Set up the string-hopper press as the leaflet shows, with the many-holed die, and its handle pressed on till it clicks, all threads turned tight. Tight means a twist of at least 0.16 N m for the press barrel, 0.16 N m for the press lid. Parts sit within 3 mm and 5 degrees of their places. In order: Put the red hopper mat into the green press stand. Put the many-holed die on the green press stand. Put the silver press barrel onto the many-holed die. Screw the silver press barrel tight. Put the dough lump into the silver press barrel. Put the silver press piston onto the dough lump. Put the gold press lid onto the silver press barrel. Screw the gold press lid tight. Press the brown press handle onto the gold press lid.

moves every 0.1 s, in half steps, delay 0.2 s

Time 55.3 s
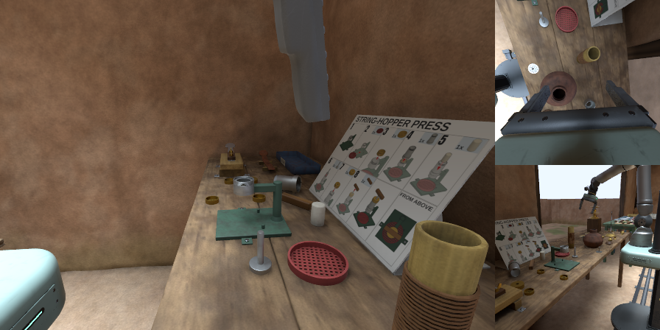C514 R521498277523595523597477496110e422417273

hold
B500505500
B500518500
B500534500
B500545500
B500548500
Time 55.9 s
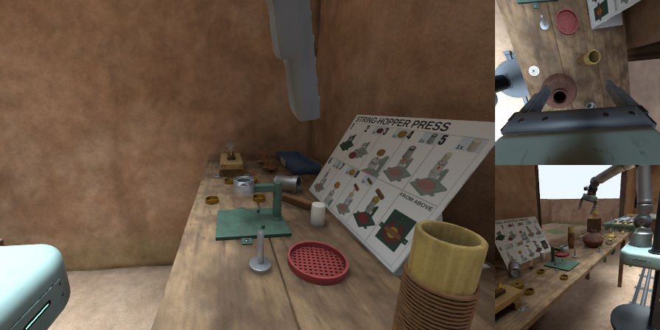C514 R521498282523594523597477496110e421417276

B500544500
B500532500
B500515500
hold
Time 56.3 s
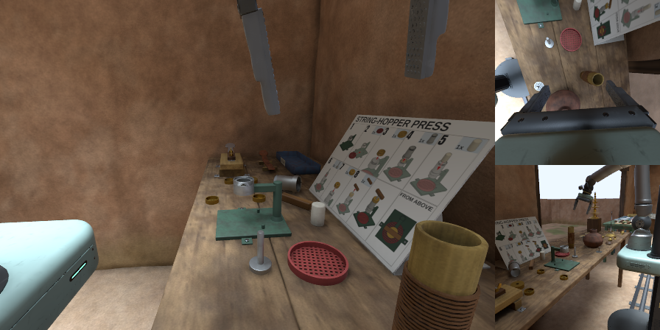C514 R519498302523595523597477496110e420417296

hold
hold
hold
hold
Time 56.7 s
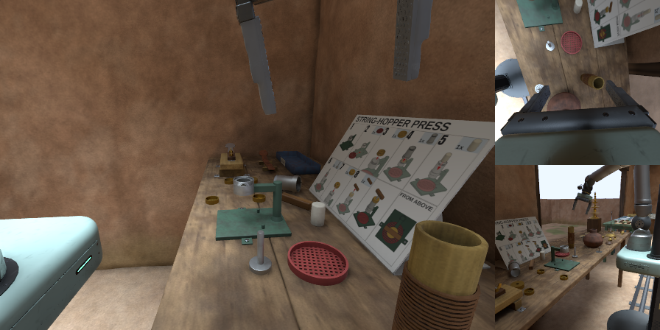C514 R519498304523595523597477496110e419417300

R505524514514510501491
R509550532530520503478
R517572543542530502500
R523584549547536498488
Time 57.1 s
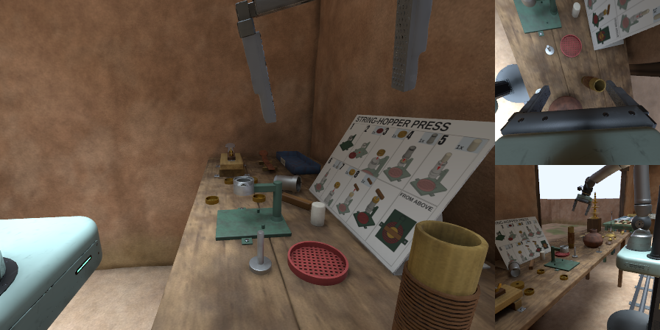C514 R520502306524593529597478490095e420417299

R527592548544538495500
R529592544539538495489
R532592539533538495500
R532596536526538496489
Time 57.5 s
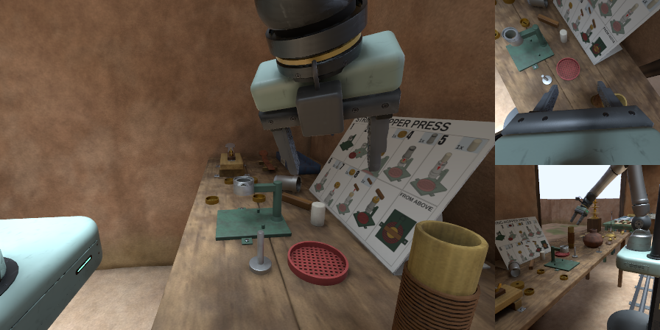C514 R525521317535579550590486458065e431419299

R531598534519536497500
R529598536514536498489
R526598536511534501500
R525596534508532503495
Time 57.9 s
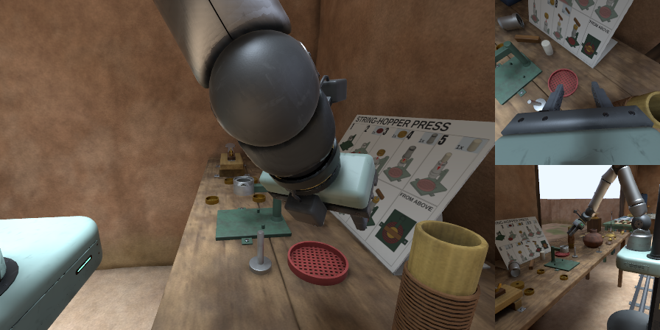C514 R532542325551569551574494433043e449425298

R520574525505524503500
R512548516503516500500
R505522506501508499500
hold
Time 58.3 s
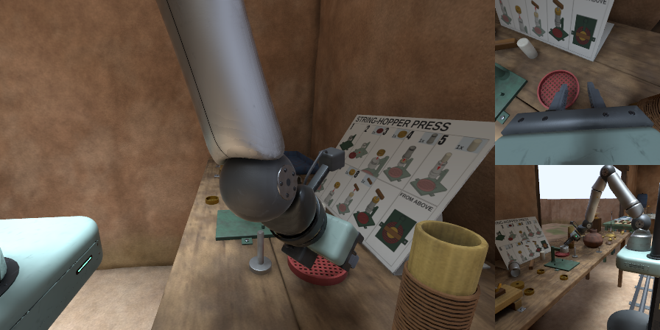C514 R537560331560567543559500419038e466436304

R500500500
hold
R501502501500500500488
R511512506
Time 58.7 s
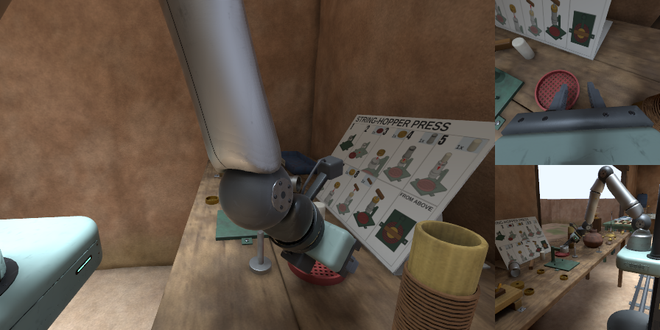C514 R537562331561567542557500418038e469438306

R522526513500500500480
R520536514
R512536508
R505524503
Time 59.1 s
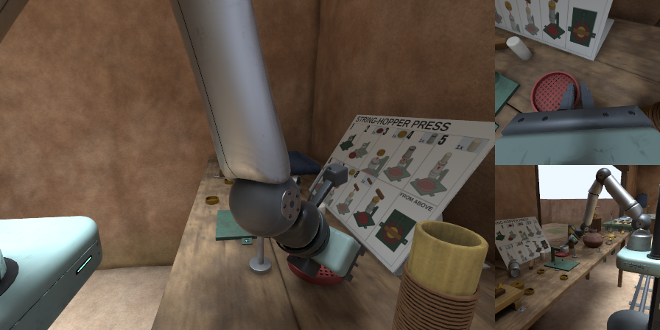C514 R540566333561567542557500418012e472441308

R500510500
R500502500
hold
R500500500501502501487
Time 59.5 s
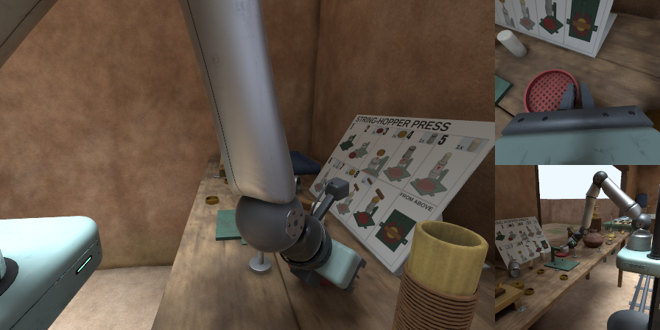C514 R541570334561567542557500418012e476445309

hold
R500500500500500500500
hold
hold
hold
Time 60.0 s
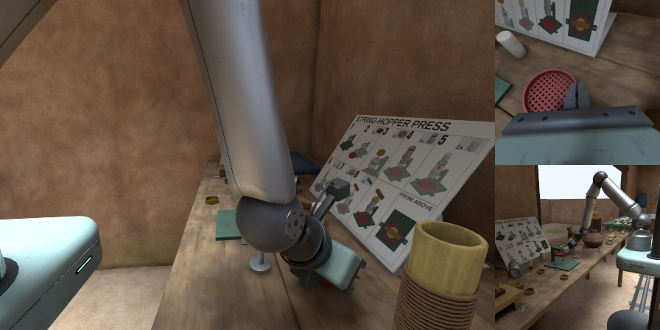C514 R541570334561567542557500418003e476445309

R497482503500498500500
R492464512500496500500
R480454534500488500500
R467452559500482500500
R450456574500476500500
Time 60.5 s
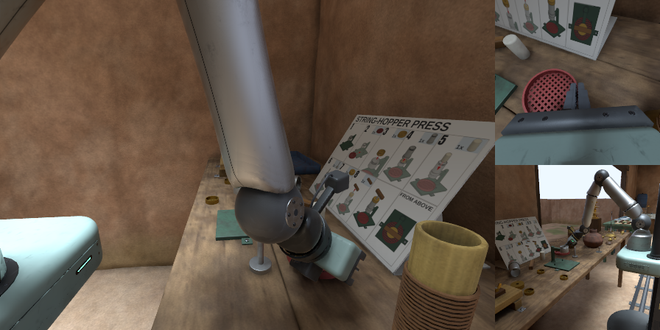C514 R540566335561567543558500419003e473442309

R435466577500472500500
R423480566500472500500
R409494557501474501500
R402506547501474501500
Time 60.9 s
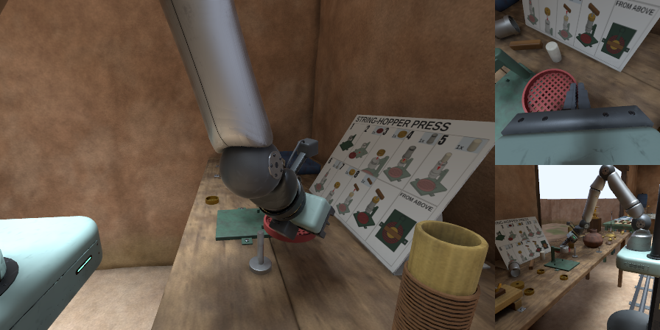C514 R530557350552567553571500430003e464435310

R401514540500474500500
R405520544500474500500
R420524555500476500500
R469526568500482500500
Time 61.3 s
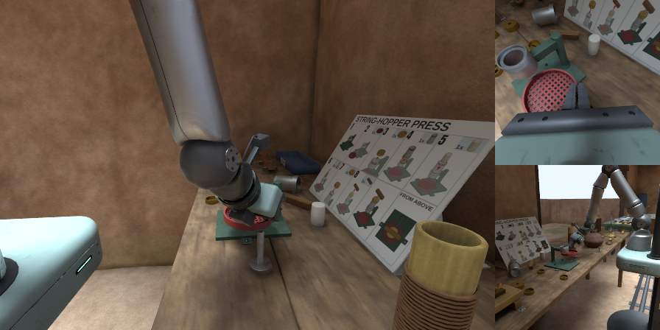C514 R509558360541567562583500445003e459432314

R519524572501490501500
R534518556
R525508531500498500500
R512502513
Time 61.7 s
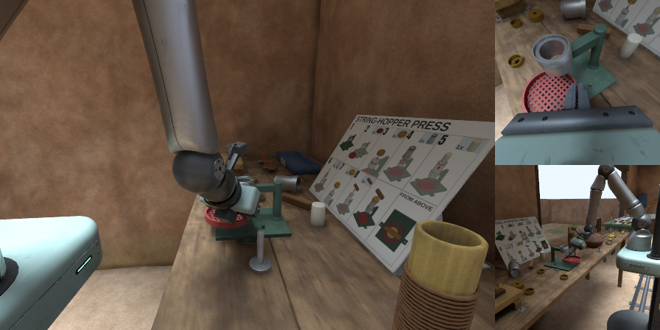C514 R501563374532567567590500457003e463436321

hold
hold
hold
hold
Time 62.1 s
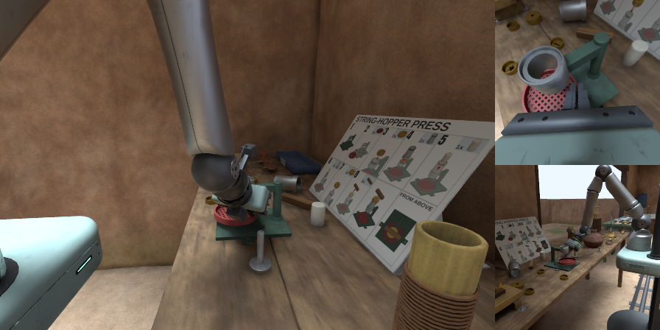C514 R505564379531567567591500458003e465438323

R516502499500500497500
R528504499498500494500
R527510497498500494500
R516516497
R507516499
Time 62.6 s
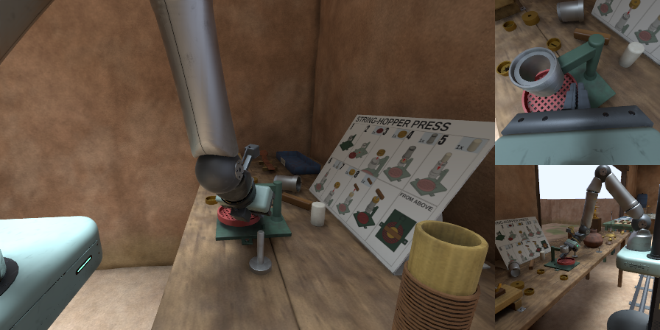C514 R508565379533567567591498458003e466439323

R503510500
hold
hold
hold
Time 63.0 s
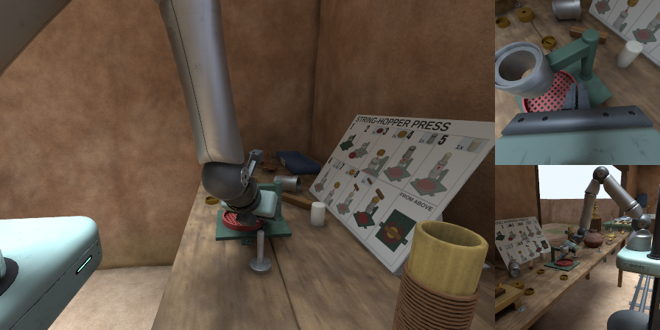C514 R510568378534567567591497458003e469442325

R500500500500500500517
hold
hold
hold
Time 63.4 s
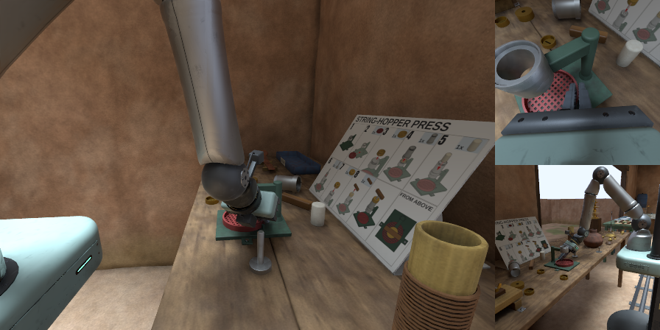C514 R510568378534567567590497458019e469442325

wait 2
R499484496
R494468490
R476468467
R457478452500496500505
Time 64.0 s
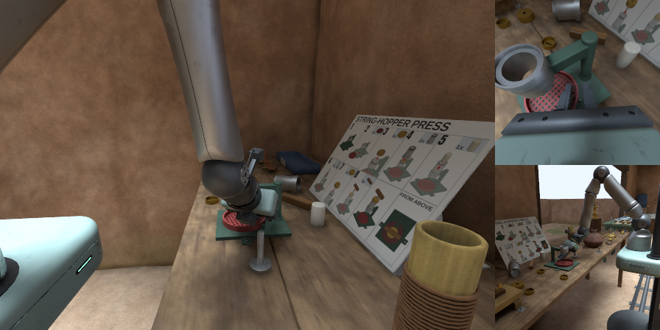C514 R510565378534567567590496458020e468441324

R436484482500490500500
R418488528500484500508
R412490557500480500500
R417490566501480501505
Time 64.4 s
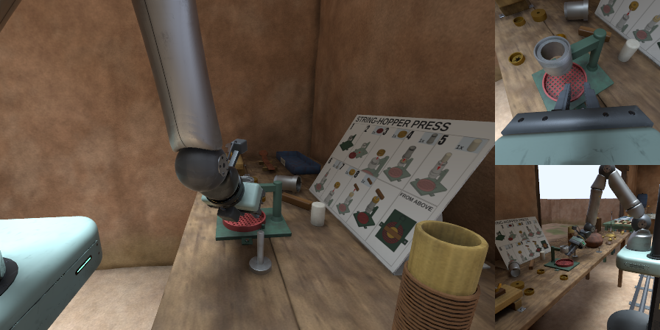C514 R499560373531567568592496462029e462435319

R423490573500480503500
R429490579499482501507
R443488586501482501500
R461488594503484500506
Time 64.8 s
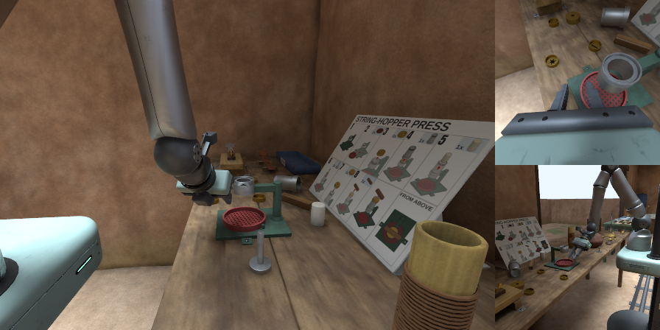C514 R481558388519567572597497476042e455432325

R483488598503488500500
R500488602504490502506
R514494603507492502500
R520500603508496500505e530536537
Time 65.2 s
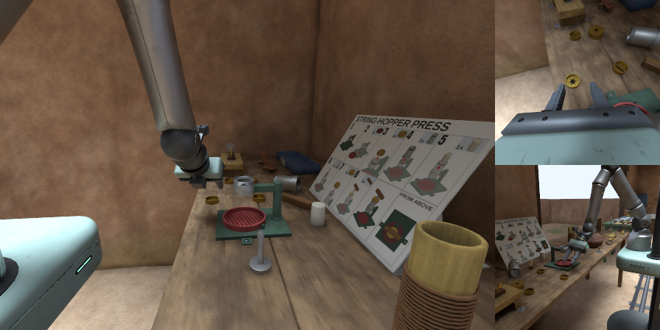C514 R474556409511566575599498487054e452433333

R520506603507498499500
R518510602507498499506
R517514600508498500500
R517518600511500501505
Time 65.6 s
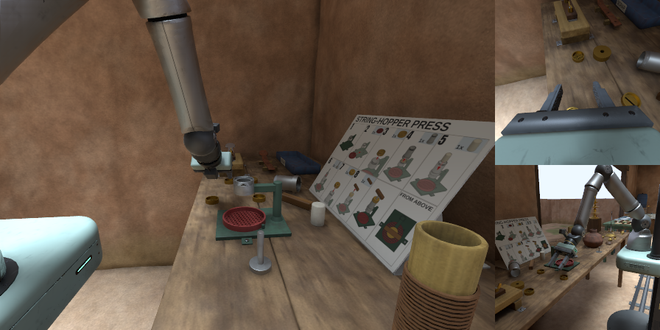C514 R477556432508562578600499490065e457441341

R515522601511500501500
R513522596510500499500
R511518573507500499500
R507512547507502499500
